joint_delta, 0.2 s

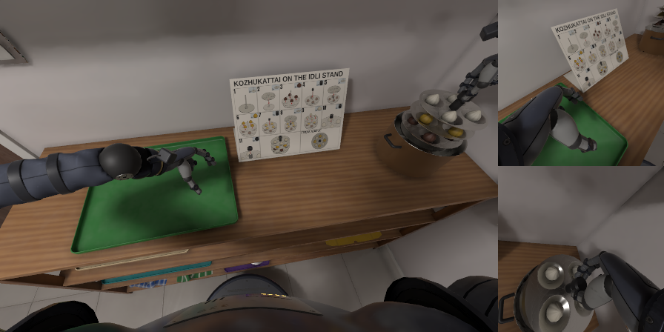R joints 107 71 -106 61 78 -60 27, 585 -660 289, -1 0 -100, 83 -56 -1, 24, tips 15 27 124, 24 63 124, 5 68 125, -10 43 56, -22 42 51. L joints 73 62 -96 126 52 -36 70, 439 103 151, -17 -45 -88, -95 30 3, 85, tips 15 3 124, 24 -96 125, 6 -97 125, -10 -40 66, -22 -39 60. Torso joints 799. Base. Head -3 55. Camera 125 -7 639, 57 -3 -82, -6 -100 0

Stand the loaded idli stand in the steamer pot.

R475510500519491524520485t506541480i497483493m500476488r500500500l500500500 L499505500503499503499500t500500500i500500500m500500500r500500501l500500500 B500500500
